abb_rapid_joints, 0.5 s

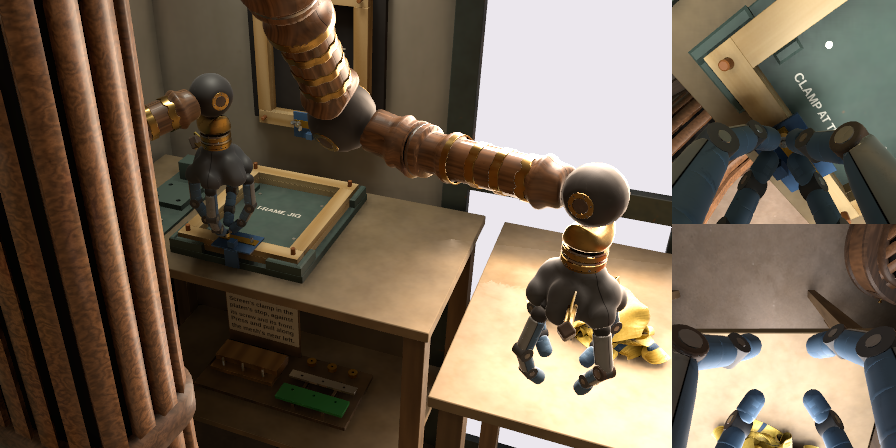R joints -17 39 112 114 145 95 24, 267 -607 137, 0 0 -100, 63 77 0, 65, tips 0 -42 179, 42 0 179, 0 42 179, -42 0 179. L joints -58 -13 33 111 7 -99 -136, 441 123 76, 1 -1 -100, 96 29 0, 14, tips 0 16 178, 18 0 179, 3 -18 178, -18 0 179. Torso joints 604. Base. Camera -626 -723 895, 75 41 -52, 48 -88 -1
T_ROB_R: MoveAbsJ [-17.0,38.8,112.5,113.9,144.5,95.4,24.5], vmax, fine, tool0;
T_ROB_R: g_MoveTo 64.6;
T_ROB_R: Set_thumb [0.0,-42.5,179.0];
T_ROB_R: Set_index [42.1,-0.1,178.6];
T_ROB_R: Set_middle [-0.3,41.8,178.6];
T_ROB_R: Set_ring [-42.0,0.2,178.7];
T_ROB_L: MoveAbsJ [-57.8,-12.7,32.9,110.7,7.1,-99.2,-136.3], vmax, fine, tool0;
T_ROB_L: g_MoveTo 14.1;
T_ROB_L: Set_thumb [0.0,16.0,177.8];
T_ROB_L: Set_index [17.9,-0.3,178.8];
T_ROB_L: Set_middle [3.4,-17.7,178.5];
T_ROB_L: Set_ring [-18.0,0.2,178.7];
Set_torso [603.9];
Set_base [0.0,0.0,0.0];

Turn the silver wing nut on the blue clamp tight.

T_ROB_R: g_MoveTo 64.9;
T_ROB_R: Set_thumb [0.0,-42.1,178.6];
T_ROB_R: Set_index [41.5,0.0,178.9];
T_ROB_R: Set_middle [-0.3,42.1,178.7];
T_ROB_R: Set_ring [-41.7,0.3,178.8];
T_ROB_L: MoveAbsJ [-50.4,-11.4,27.4,112.7,5.4,-102.1,-96.9], vmax, fine, tool0;
T_ROB_L: g_MoveTo 16.4;
T_ROB_L: Set_thumb [0.0,18.0,178.4];
T_ROB_L: Set_index [18.1,-0.4,178.9];
T_ROB_L: Set_middle [0.1,-18.2,178.8];
T_ROB_L: Set_ring [-18.1,0.3,178.7];
Set_base [0.0,0.1,0.0];
